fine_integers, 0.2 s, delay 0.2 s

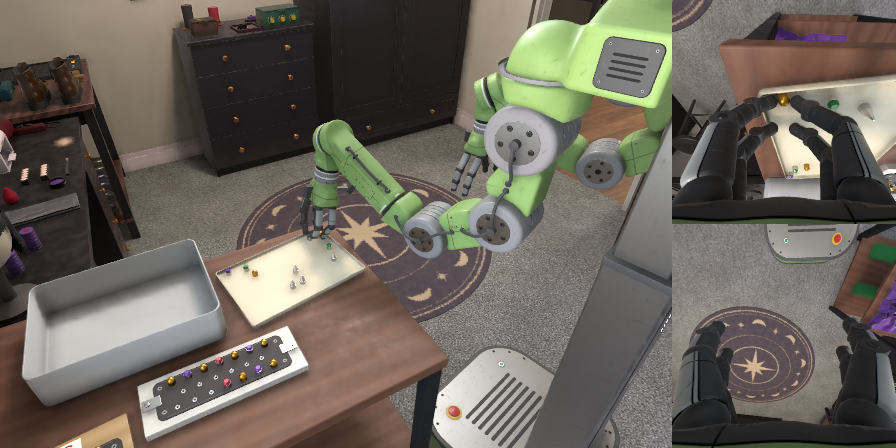R 362 -142 61, 0 0 -100, 0 100 0, 126, tips 18 -74 147, 18 74 147, -18 74 147, -18 -74 147. L 525 314 25, 6 26 -97, -97 24 0, 13, tips 19 14 147, 18 -15 146, -18 -15 147, -18 15 147. Base. Camera -209 836 705, 63 -51 -59, -65 -76 -4
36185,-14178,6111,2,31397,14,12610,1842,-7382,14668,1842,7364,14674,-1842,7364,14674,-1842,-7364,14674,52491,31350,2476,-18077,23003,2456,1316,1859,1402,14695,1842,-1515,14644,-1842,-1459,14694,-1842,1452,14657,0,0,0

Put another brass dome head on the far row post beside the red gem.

36201,-14189,6102,2,31397,-8,12610,1842,-7381,14668,1842,7362,14675,-1842,7362,14675,-1842,-7362,14674,52511,31304,2514,-18086,23004,2436,1073,1860,1195,14705,1842,-1506,14620,-1842,-522,14644,-1842,668,14650,3,-2,-4
